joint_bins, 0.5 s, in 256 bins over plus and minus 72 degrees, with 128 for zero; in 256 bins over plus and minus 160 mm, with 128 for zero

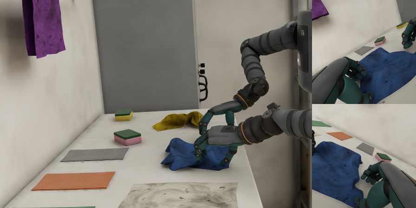R joints 73 57 -123 138 -16 -66 119, 368 -95 24, 29 29 -91, 95 4 31, 45, tips 15 17 124, 21 77 126, 4 77 125, -12 78 122, -27 80 109. L joints 1 64 -42 132 -8 -30 74, 376 107 27, 32 -38 -87, -86 26 -43, 42, tips 16 -19 124, 21 -76 125, 4 -76 125, -12 -76 121, -28 -78 109. Torso joints 769. Camera 380 1201 401, 13 -97 -19, -99 -11 -8

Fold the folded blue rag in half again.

139 134 126 122 139 164 102 140 128 128 128 128 128 128 128 128 128 128 128 128 128 128 128 137 115 121 136 135 87 118 95 129 128 128 128 128 128 128 129 129 128 128 128 128 128 128 128
